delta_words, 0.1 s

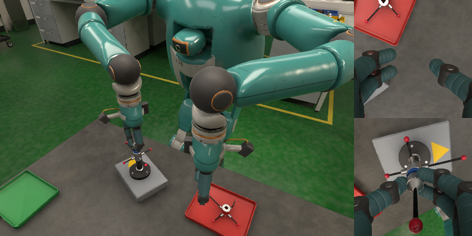R -122 459 499, 0 100 -1, -44 1 90, 9, tips 0 -13 145, 12 13 145, -12 13 145. L 53 409 311, 0 100 -1, -13 -1 -99, 39, tips 0 29 146, 12 -28 147, -12 -27 146. Base. Camera 613, 0 59 81, 100 1 0

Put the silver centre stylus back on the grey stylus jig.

R left 1 down 3 away 1 cw 28 close 9t500514494i500489496m500489496 L right 0 open 1t500500500i500500500m500500500 B500500500
